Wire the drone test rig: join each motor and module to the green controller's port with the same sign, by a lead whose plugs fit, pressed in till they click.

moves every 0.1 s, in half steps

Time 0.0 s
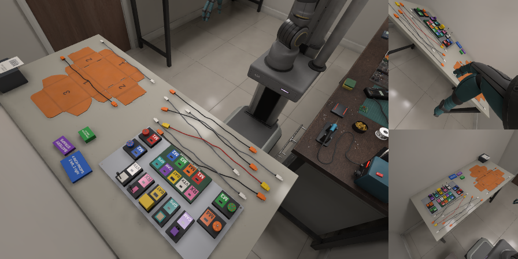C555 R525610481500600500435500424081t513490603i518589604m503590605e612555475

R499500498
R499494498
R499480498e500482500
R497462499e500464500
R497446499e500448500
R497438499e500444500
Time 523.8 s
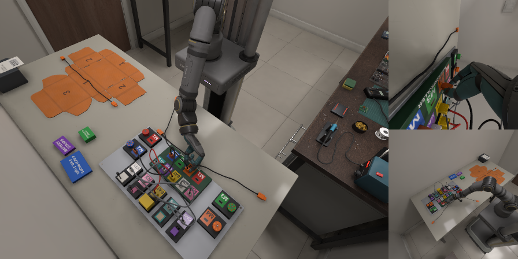C555 R503664322462568437579488440004t515527604i513550606m505538553e513568407

R496512502499500498500
R497512499506500504500
R501512497511500510500
R502512495514500513500
R502512495512500512500
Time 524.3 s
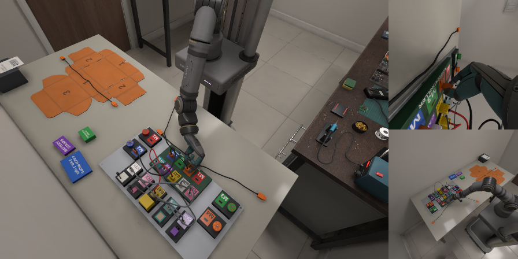C555 R503664322460568439579492440004t515528604i513550606m505538553e514568407

hold
R496508500499500498500
R494508502494500492500
R492508506490500487500
R492508506490500487500
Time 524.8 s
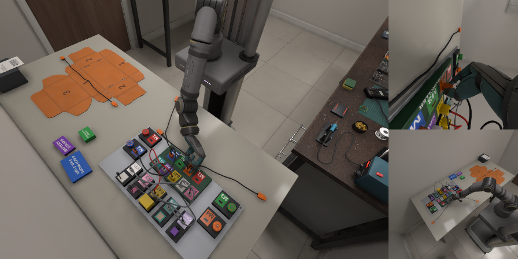C555 R503664322461568438579491440004t514528604i513551606m505538553e514568407

hold
R494508501502500499500
R497508499507502506500t506524489
R497506497508502509500
hold
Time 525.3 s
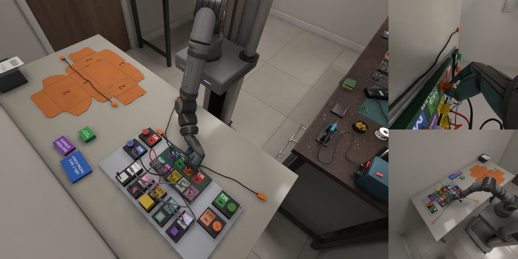C555 R503665322461568438579490439003t514528604i513551606m505538553e513568407

hold
R496508500503500501500
hold
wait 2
R496510500503500501500t505526488i507470484
R497512499505500502500i507469484
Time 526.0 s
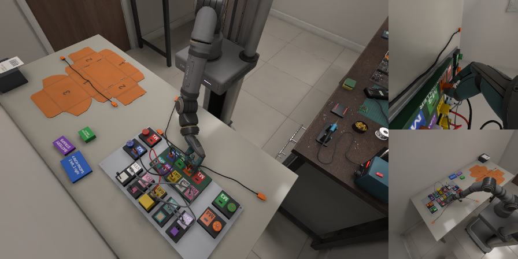C555 R503665322460568439579493440003t515528604i513551606m505538553e514568407

R497514499507500506500t505527487
R496514500507500506500
R496516500507500506500
R496516500507502506500
hold
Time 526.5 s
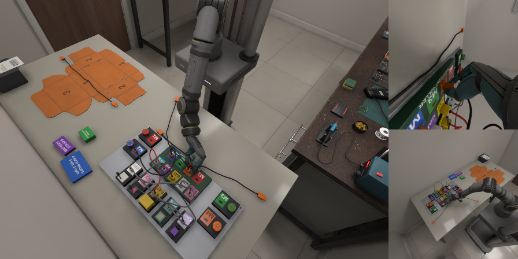C555 R503665322457568441579498439003t514529604i513551606m505538553e515568407

hold
hold
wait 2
R496508500
R498502501t506520492i505476489
R498500501t502507498i501491498
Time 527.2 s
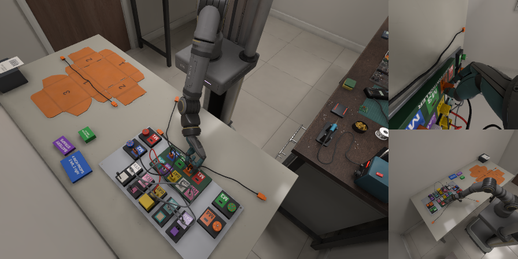C555 R503665322456569442579499439004t515528604i513552606m505538553e516568407

Rt499500500i500501500
Rt499499500i500501500
Rt500499500i500501500
Rt500498500i500501500
Rt500495500i500505499m500500501
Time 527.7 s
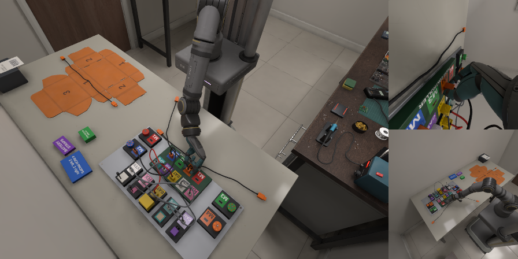C555 R503665322456569442579499439008t514526604i513555606m505538553e516568408

Rt500495500i500504499m500500502
Rt500497500i500502499m500499506
Rt499499500m500500505
Ri500499500
R502494504m500501503
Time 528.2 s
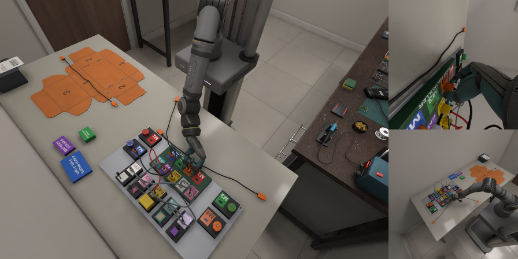C555 R503665322456569442579499439013t513522604i513558605m505537558e516568408

R503488507m500500502
R509482516m500500502
R515474524m500500502
R530456544501500502500
R541440565503502501500
